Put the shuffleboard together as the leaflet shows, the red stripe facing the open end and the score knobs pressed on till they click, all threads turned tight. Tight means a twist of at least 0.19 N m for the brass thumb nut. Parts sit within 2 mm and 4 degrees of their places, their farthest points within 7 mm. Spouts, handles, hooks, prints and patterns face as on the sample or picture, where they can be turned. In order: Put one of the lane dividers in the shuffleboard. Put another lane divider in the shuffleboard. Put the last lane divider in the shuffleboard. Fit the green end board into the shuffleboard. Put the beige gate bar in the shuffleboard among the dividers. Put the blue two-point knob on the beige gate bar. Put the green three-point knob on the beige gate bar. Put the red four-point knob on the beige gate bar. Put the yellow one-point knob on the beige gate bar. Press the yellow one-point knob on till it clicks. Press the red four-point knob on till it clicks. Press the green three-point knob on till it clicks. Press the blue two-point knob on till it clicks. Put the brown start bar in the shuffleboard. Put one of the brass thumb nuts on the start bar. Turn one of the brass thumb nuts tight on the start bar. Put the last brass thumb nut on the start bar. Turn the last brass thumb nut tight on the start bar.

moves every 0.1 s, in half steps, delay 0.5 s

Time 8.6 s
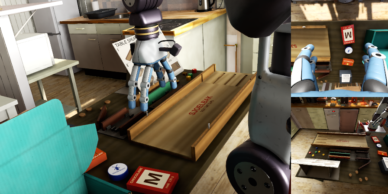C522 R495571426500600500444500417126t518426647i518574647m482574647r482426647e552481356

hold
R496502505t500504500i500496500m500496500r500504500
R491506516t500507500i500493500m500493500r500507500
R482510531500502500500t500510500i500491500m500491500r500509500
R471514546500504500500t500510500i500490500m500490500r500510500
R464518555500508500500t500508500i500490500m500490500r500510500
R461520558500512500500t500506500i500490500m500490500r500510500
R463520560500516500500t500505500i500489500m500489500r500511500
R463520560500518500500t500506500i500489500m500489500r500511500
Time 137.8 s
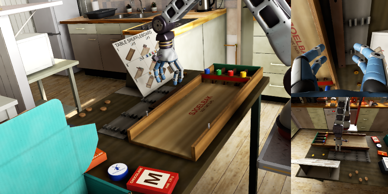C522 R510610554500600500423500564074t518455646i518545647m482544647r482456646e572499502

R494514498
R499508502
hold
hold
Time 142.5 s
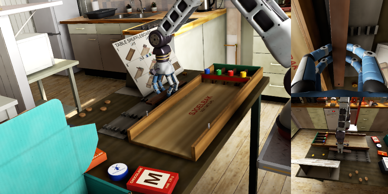C522 R506621552500600500421500561031t518477646i518523646m482522646r482476646e566504505

R497488373500588497500
R499498362500594500500
R499500362502596501500
R500502370500590500500
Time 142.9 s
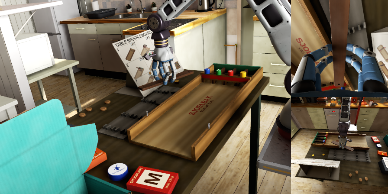C522 R506604543499600500448499586031t518477646i518523646m482522646r482476646e573496496

R498506386498578499500
R499514402498558499500
R498526416500538500500
R499536442500518500500
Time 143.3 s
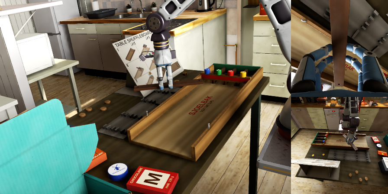C522 R506602517500600501507499600031t518477646i518523646m482522646r482476646e578490484

R500540470
R500532490
R500516497499500502500
R500506500
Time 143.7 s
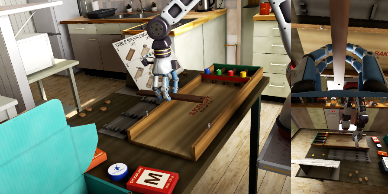C522 R506604495501600500553499585031t518477646i518523646m482522646r482476646e581488474

hold
hold
hold
hold
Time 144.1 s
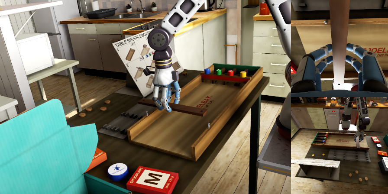C522 R506611489501600500557499582031t518477646i518523646m482522646r482476646e578489472

R502500487
R507502470500498500500
R512502457500496500500
R513504452500494500500
R512506457
R510508467
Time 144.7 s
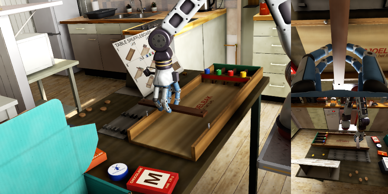C522 R506611489500600500557500582031t518477646i518523646m482522646r482476646e578489472

R503506482497498500500
R502506491
R501508498
R503510500
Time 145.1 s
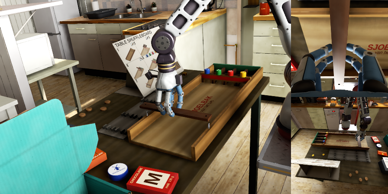C522 R508612481500600500555500584031t518477646i518523646m482522646r482476646e579488470

R500508500
R497506500
R497506500
R500506500
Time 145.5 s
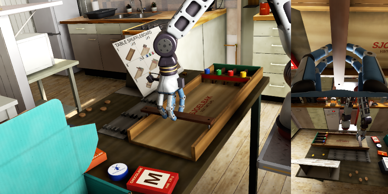C522 R509613477500600499554501584031t518477646i518523646m482522646r482476646e579488468

R502506501
R500506500
hold
hold
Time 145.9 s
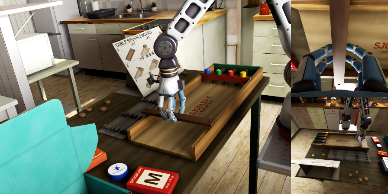C522 R509615477500600499554501584031t518477646i518523646m482522646r482476646e578488468

hold
R500502500
R500508500
R500512500
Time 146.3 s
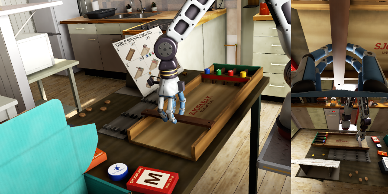C522 R509616477500600499554501584031t518477646i518523646m482522646r482476646e577489469

R500514500
R500512500
R500508500
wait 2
Rt500507498i500490498m500491498r500511497
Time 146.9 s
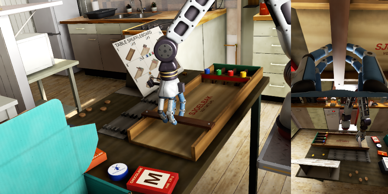C522 R509618477500600499554501584031t518477646i518523646m482522646r482476646e576489469

Rt500499500i500499500m500499500r500501500
R500502500i500501500m500501500r500499500
R501500498
Rt500499500r500499500
R502500501i500501500m500501500r500499500
Rt500495500i500505500m500505500r500495500
R500496500t500495500i500506500m500507500r500495500
R500486500i500504500m500505500
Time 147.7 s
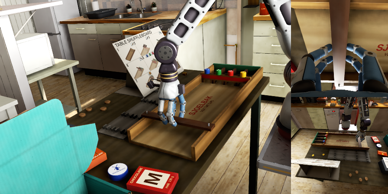C522 R509619477500600499554501584034t518475646i518525647m482524646r482474646e576489469

R500472503r500499500
R502460514
R506454532
R514462565500498500500
R521478598500496500500
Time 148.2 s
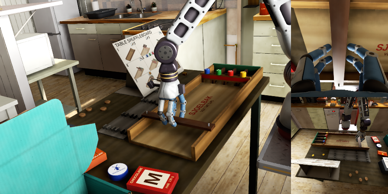C522 R509618477500600499554501584042t518471646i518529647m482528647r482470646e576489469

R528494623501492498500
R528502636503488500500
R529506642502486501500
R531506643500484500500
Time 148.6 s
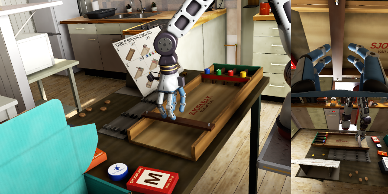C522 R510611480500600499554501584045t518470646i518531647m482531647r482469646e581487469

R531506643500484500500
R531506643501484498500
R531508643503486500500
R529508642503486500500
